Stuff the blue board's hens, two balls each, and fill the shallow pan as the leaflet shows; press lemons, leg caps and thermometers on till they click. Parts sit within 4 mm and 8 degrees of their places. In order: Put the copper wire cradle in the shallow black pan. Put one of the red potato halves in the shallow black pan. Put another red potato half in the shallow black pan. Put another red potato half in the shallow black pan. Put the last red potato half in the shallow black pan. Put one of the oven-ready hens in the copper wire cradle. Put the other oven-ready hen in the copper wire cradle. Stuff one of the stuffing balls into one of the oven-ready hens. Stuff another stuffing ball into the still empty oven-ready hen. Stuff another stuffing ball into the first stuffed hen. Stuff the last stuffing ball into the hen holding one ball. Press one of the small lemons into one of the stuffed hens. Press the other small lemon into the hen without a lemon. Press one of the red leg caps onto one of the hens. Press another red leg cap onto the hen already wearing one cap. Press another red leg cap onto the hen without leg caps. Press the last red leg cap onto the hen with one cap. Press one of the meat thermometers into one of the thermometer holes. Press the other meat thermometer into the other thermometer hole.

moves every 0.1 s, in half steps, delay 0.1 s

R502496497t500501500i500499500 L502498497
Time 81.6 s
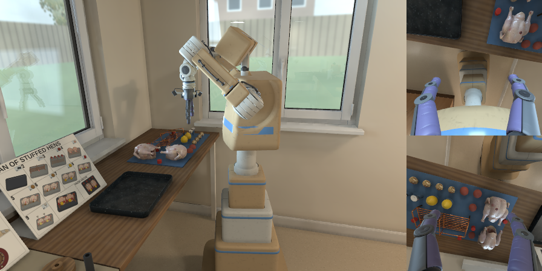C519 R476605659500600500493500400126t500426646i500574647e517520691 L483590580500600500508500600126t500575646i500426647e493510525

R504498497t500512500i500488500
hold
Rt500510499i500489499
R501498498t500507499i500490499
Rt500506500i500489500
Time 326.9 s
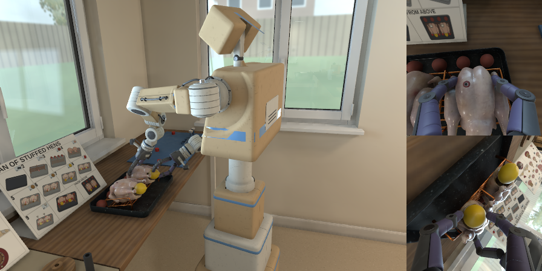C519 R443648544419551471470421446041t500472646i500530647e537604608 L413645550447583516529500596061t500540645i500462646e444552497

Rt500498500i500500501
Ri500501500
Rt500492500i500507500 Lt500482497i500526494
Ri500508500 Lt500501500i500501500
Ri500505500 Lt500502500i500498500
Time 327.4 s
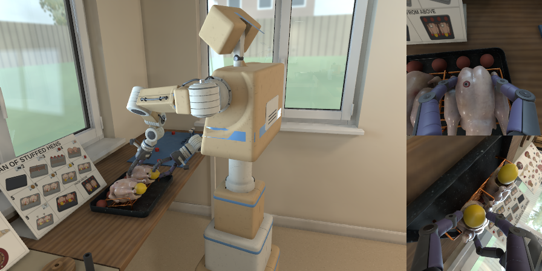C519 R443648544419551471470421446049t500467646i500532647e537604608 L413645550447583517529500596062t500540645i500462646e444552497

Lt500504500i500497500
Ri500499500 L504500497t500502500
hold
L501492498t500504500i500495500
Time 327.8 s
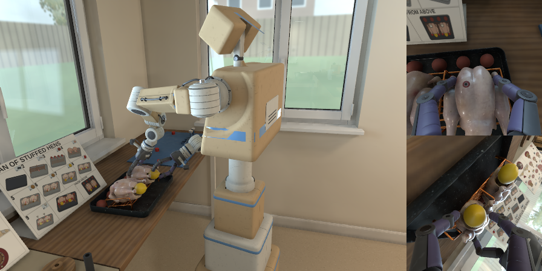C519 R443648544419551471470421446054t500464646i500535647e537604608 L413646550447583516529500596068t500544645i500459646e444552497

L498476499i500494501
R511496497i500501500 L491456500500496500500i500495501
R530492492 L486440501500494500500t500500501i500498500
R544476499t500499501 L486438501500494500500
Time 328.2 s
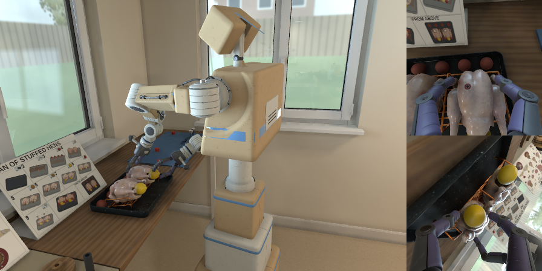C519 R446647543419551471470421446055t500464646i500535647e539604609 L411638550447583515527500596077t500548646i500454647e443546497

R548454517t500499500i500501500 L488448500500494500500
R536452538493508496500t500501500i500499500 L493466501
R514462556481522489500t500501500e520484538 L496484500
R498476565473534483500t500502500i500497500e512484532
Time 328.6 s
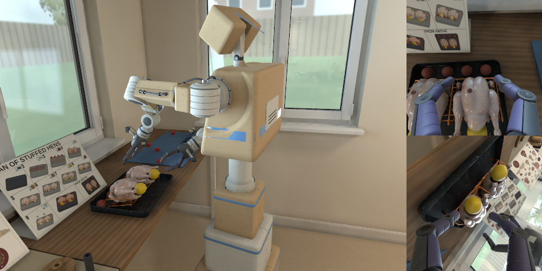C519 R453638551419552474463419454054t500464646i500535647e545602617 L409630551446583514525500597076t500547646i500454646e443542496

R486490566468540480500t500502500i500496500
R480498564464542478500i500497500
R480500564464542478500t500503499i500496499
R480498564464542478500t500502500
